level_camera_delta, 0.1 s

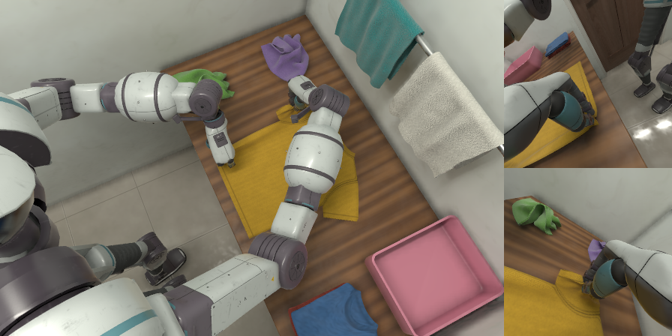R 147 1082 609, -2 100 8, -33 -8 94, 0, tips 21 46 154, 29 64 155, 6 59 154. L -105 1111 419, -4 100 7, -47 -9 88, 0, tips 21 -46 154, 30 -63 155, 5 -60 153. Base. Camera 1148, 0 94 33, 100 0 0

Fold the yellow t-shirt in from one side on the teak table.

R509483483504500502500t504535485i499476489m501492495 L502494495507500504500t504466485i499522490m501508495 B500500500
